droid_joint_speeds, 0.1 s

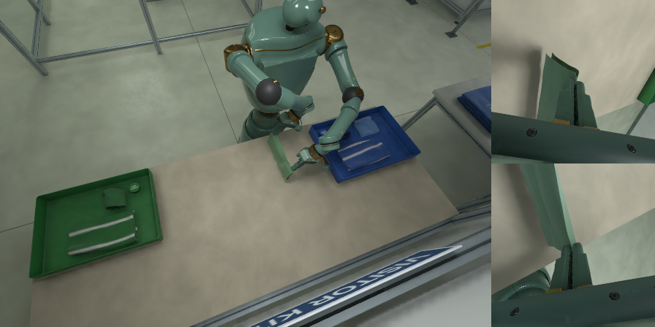R joints 115 1 -126 115 135 -101 134, 327 -114 149, 0 -56 -83, 0 -83 56, 2. L joints 80 3 -81 61 113 -72 71, 543 -111 149, -1 -56 -83, 0 -83 56, 2. Torso joints 342. Base. Camera 888 -523 1094, -42 19 -89, 34 94 4

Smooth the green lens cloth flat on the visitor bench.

[-0.18, 0.07, -0.32, 0.02, -0.20, -0.09, 0.04, 0.97, -0.49, -0.44, 0.61, -0.62, -0.36, -0.03, -0.40, 1.00, 0.032, 0.000, 0.000, 0.00]
